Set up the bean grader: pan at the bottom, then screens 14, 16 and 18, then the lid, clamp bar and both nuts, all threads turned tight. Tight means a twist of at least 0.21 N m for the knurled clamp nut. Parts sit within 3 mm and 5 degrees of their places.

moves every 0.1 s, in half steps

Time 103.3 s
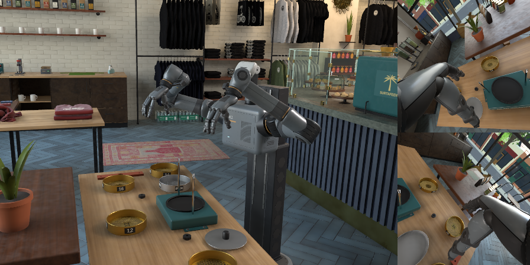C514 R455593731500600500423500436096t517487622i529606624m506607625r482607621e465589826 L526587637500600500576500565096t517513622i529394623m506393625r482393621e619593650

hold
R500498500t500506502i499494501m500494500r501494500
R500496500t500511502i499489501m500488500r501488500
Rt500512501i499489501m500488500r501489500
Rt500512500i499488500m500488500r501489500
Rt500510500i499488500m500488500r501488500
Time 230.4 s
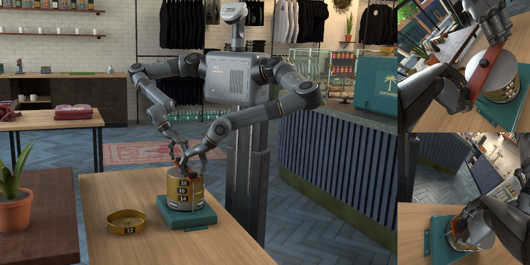C514 R485632673500600500592500461037t516520624i526574625m506573625r485574621e430546754 L502630623500600500598500479037t517481624i526427625m506427625r485427621e609551621

R498502501500562500500t500511500i499489500m500488500r501488500 L502500499499554498500t500489500i499512500m500513500r501513500
R501500502499574498500t500510500i499493500m500494500r501490500 L500498500500566500500t500490500i500501500m500500499r501506500
R501500502497578500500t501505499i500497499m500498499r500496500 L501500502500570500500t501495498i500505498m500502498
R501500502498582501500t503516495i499490497m500495497 L501500502500574500500t502482494i499511496m500506497
R503502500500594500500t504528489i499484494m500491495 L500500500502584499500t503473489i499518494m500511496
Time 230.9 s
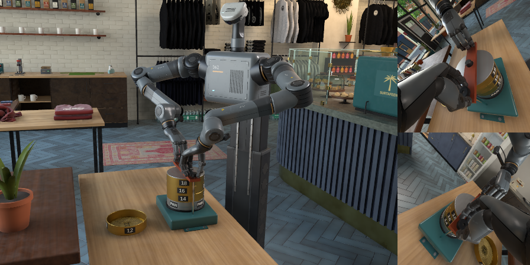C514 R485632674500600501556501417025t516526624i525568625m506568626r486561621e433554768 L502630623500600499574500433025t517473624i525432625m506431625r486438621e598551619

R502500499497608500500t505530488i499483494m500489495 L500498500502596499500t503472489
R502498499497616500500t505532488i498481494m500487496r500499500 L498498501500602500500t502472489i499518494m500513496r500502500e406510505
R500498497498620501500t506531488r500497500 L500498503500606500500
R500498497498620501500 L501498502499606498500i499517495m500512496
R500498497498618501500 L500498500499604498500t503471488e414494520
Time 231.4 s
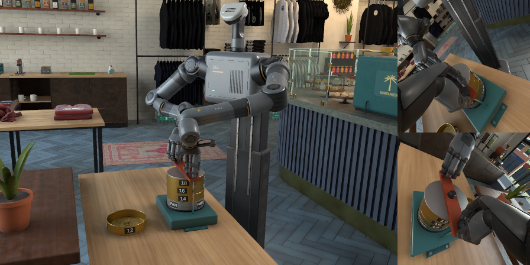C514 R486632673501600501449501414023t515527623i525566625m506566625r486560621e452586773 L502631623499600500483500401022t516473623i525435624m506432625r486439621e575554621

R500498497498604501500 L501498502499592498500
R500498500500584503500 L501498502499576498500
R500498500501550502500e545532461 L503498503499546498500
R500498500501520502500 L503498503
hold
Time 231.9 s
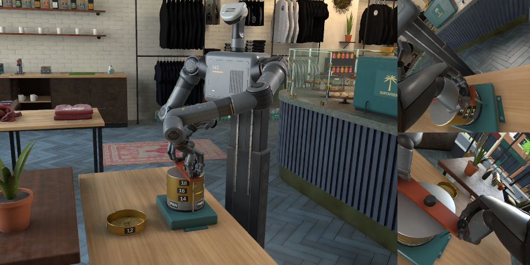C514 R486632673500600500409500459023t515527623i525566625m506566625r486559621e469600763 L502631622500600501434501425022t516473623i525436624m506433625r486439621e563554624

hold
R500498500500496500500t505526491i499485495m500490496 L503498503497496500500t504475492i499511496m500509497
R500498500500488500500t502510498i500494499m500496499 L503498503497490500500t501490498i500504499m500503499
R500498500500468500500t500499500i500501500m500501500 L501498504500468500500t500501500i500499500m500499500
R500498500501444502500t499499500i500501500r500502500 L501498504500442500500t500501500i500499500r500498500e536498487
